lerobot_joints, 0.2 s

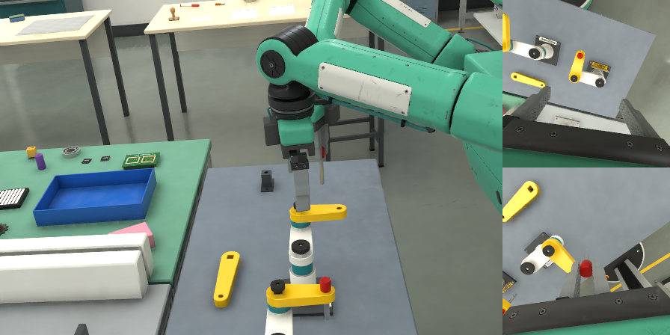R joints 127 27 -109 109 -59 80 110, 487 -66 262, 0 0 -100, -59 -81 0, 18. L joints 141 43 -121 90 -55 98 -142, 567 300 399, 0 0 -100, 0 100 0, 110. Torso joints 576. Base. Camera 630 1148 888, 1 -88 -47, -99 4 -10
{"right_j1.pos": 126.6, "right_j2.pos": 27.0, "right_j3.pos": -108.7, "right_j4.pos": 109.4, "right_j5.pos": -59.5, "right_j6.pos": 79.7, "right_j7.pos": 110.1, "right_grip.pos": 17, "left_j1.pos": 141.5, "left_j2.pos": 43.5, "left_j3.pos": -121.3, "left_j4.pos": 89.5, "left_j5.pos": -55.1, "left_j6.pos": 98.1, "left_j7.pos": -141.5, "left_grip.pos": 100, "t1.pos": 575.8, "forward.pos": 0.0, "left.pos": 0.0, "turn_left.pos": 0.0}

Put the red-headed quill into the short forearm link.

{"right_j1.pos": 126.7, "right_j2.pos": 20.6, "right_j3.pos": -106.4, "right_j4.pos": 107.7, "right_j5.pos": -57.5, "right_j6.pos": 78.4, "right_j7.pos": 114.6, "right_grip.pos": 0, "left_j1.pos": 141.4, "left_j2.pos": 43.5, "left_j3.pos": -121.3, "left_j4.pos": 89.6, "left_j5.pos": -55.1, "left_j6.pos": 98.0, "left_j7.pos": -141.5, "left_grip.pos": 100, "t1.pos": 577.1, "forward.pos": 0.0, "left.pos": -0.1, "turn_left.pos": 0.0}
